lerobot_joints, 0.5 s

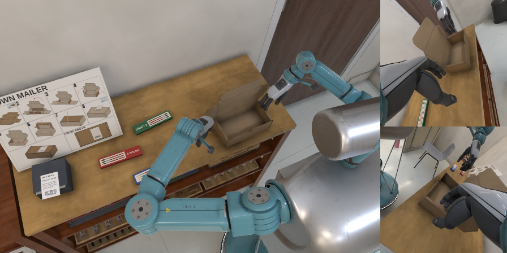R joints 56 30 -40 97 81 -88 -46, 478 -116 893, 0 0 -100, -6 100 0, 41, tips 16 19 124, 21 74 125, 4 74 125. L joints 68 68 -64 125 78 -57 2, 439 212 922, 0 0 -100, -61 79 0, 62, tips 15 -8 124, 21 -85 125, 4 -85 125. Torso joints 266. Base. Camera -40 516 1964, 45 -23 -87, -40 -91 3
{"right_j1.pos": 55.7, "right_j2.pos": 30.5, "right_j3.pos": -40.4, "right_j4.pos": 96.7, "right_j5.pos": 81.1, "right_j6.pos": -88.2, "right_j7.pos": -46.1, "right_grip.pos": 42, "right_thumb_x.pos": 15.6, "right_thumb_y.pos": 18.8, "right_thumb_z.pos": 124.1, "right_index_x.pos": 21.4, "right_index_y.pos": 74.5, "right_index_z.pos": 125.4, "right_middle_x.pos": 4.0, "right_middle_y.pos": 74.2, "right_middle_z.pos": 125.5, "left_j1.pos": 67.7, "left_j2.pos": 68.3, "left_j3.pos": -63.6, "left_j4.pos": 125.0, "left_j5.pos": 77.9, "left_j6.pos": -56.7, "left_j7.pos": 1.7, "left_grip.pos": 65, "left_thumb_x.pos": 14.7, "left_thumb_y.pos": -8.2, "left_thumb_z.pos": 124.4, "left_index_x.pos": 21.2, "left_index_y.pos": -85.4, "left_index_z.pos": 125.4, "left_middle_x.pos": 3.9, "left_middle_y.pos": -85.4, "left_middle_z.pos": 125.0, "t1.pos": 265.9, "forward.pos": 0.0, "left.pos": 0.0, "turn_left.pos": 0.0}

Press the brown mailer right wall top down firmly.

{"right_j1.pos": 54.0, "right_j2.pos": 30.6, "right_j3.pos": -40.8, "right_j4.pos": 95.6, "right_j5.pos": 80.3, "right_j6.pos": -86.6, "right_j7.pos": -48.2, "right_grip.pos": 42, "right_thumb_x.pos": 15.5, "right_thumb_y.pos": 18.9, "right_thumb_z.pos": 124.1, "right_index_x.pos": 21.4, "right_index_y.pos": 74.6, "right_index_z.pos": 125.4, "right_middle_x.pos": 4.1, "right_middle_y.pos": 74.8, "right_middle_z.pos": 125.4, "left_j1.pos": 67.7, "left_j2.pos": 68.3, "left_j3.pos": -63.6, "left_j4.pos": 125.0, "left_j5.pos": 77.9, "left_j6.pos": -56.7, "left_j7.pos": 1.7, "left_grip.pos": 65, "left_thumb_x.pos": 14.8, "left_thumb_y.pos": -8.8, "left_thumb_z.pos": 124.4, "left_index_x.pos": 21.1, "left_index_y.pos": -85.2, "left_index_z.pos": 125.4, "left_middle_x.pos": 4.0, "left_middle_y.pos": -85.4, "left_middle_z.pos": 124.9, "t1.pos": 265.9, "forward.pos": 0.0, "left.pos": 0.0, "turn_left.pos": 0.0}
